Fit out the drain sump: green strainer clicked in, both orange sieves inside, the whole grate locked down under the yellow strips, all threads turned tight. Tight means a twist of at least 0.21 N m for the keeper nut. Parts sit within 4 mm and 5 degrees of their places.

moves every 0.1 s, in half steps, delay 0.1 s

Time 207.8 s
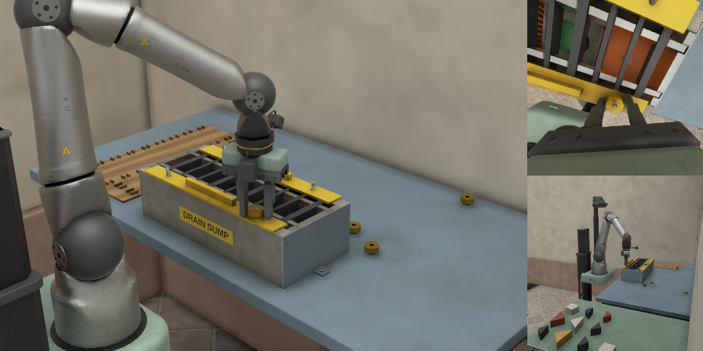C524 R495663568500600500594500465035e414565558

hold
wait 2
R500500500500512500500
R500500500500526500500
R500500500500544500500
R502500500500556500500
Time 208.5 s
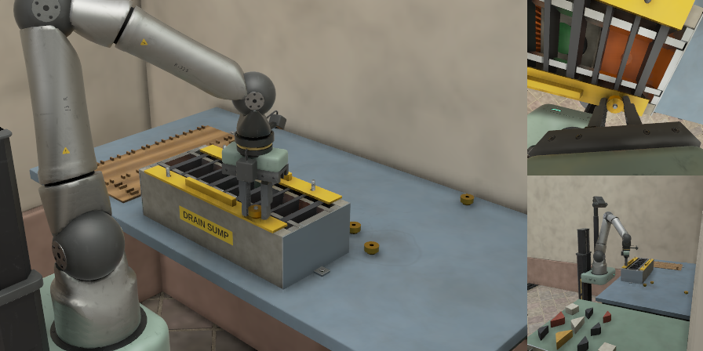C524 R495663568500600500590500456028e413566560

R500500500500548500500
R500500500500534500500
R500500500500518500500
hold
hold
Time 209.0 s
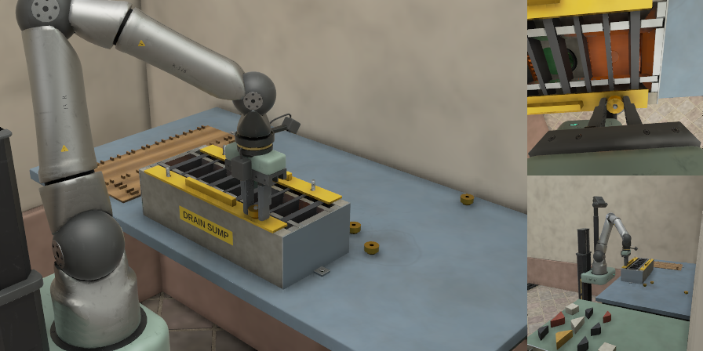C524 R495663568500600500571500430028e412568566

R500500500500522500500
R500500500500544500500e491518541
R500500500500572500500
R500500500500592500500
R500500500500576500500e491550581
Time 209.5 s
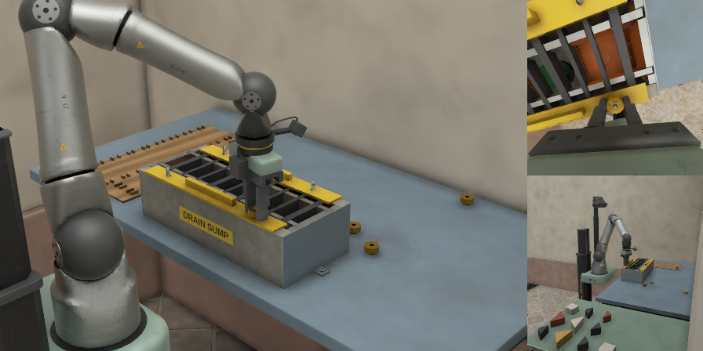C524 R495663568500600500546500411029e411572574

R500502500498546500500e494548570
R500502500498522500500
hold
hold
Re499510514
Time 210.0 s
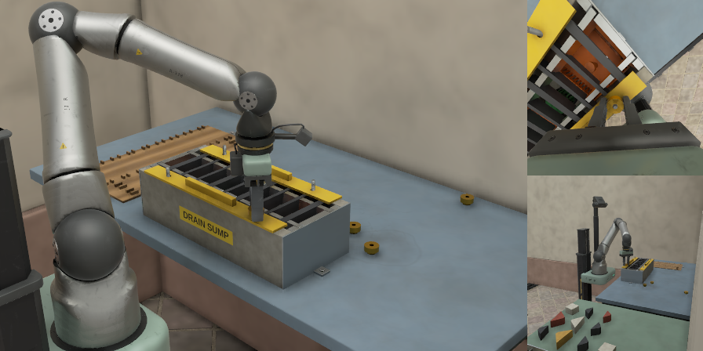C524 R495663568500600500509500400028e410580587

Re499516522
R500500500e500516524
R500500500500502500510e499516520
R500500500500502500509e499510512
R500500500e498504506
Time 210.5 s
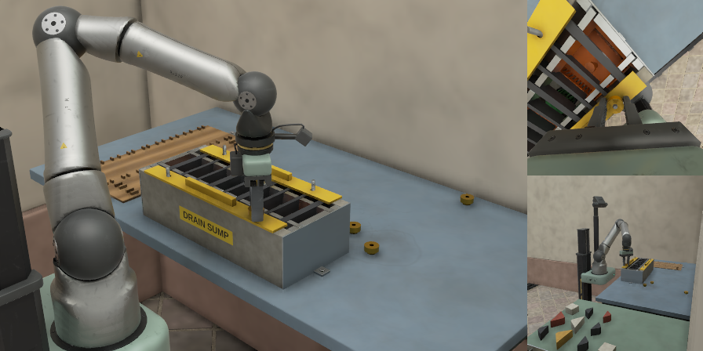C524 R495663568500600500508500400038e410583591

hold
R500500500500498500500
R500500500500488500500
R500500500500474500500
R500500500500448500500
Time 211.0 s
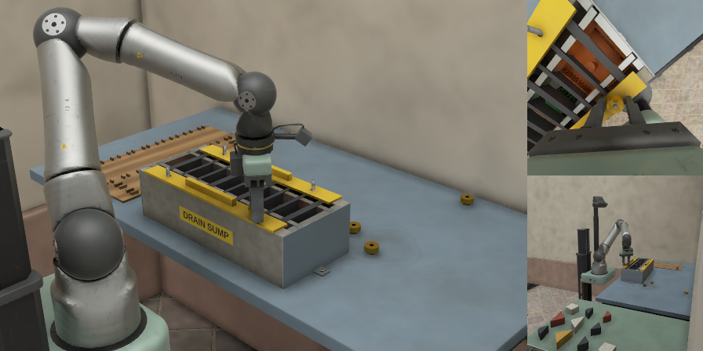C524 R495663568500600500512500401037e410583591

R500500500500426500500
R500500500500418500500
R500500500500422500500
R500500500500438500500
R500500500500458500500
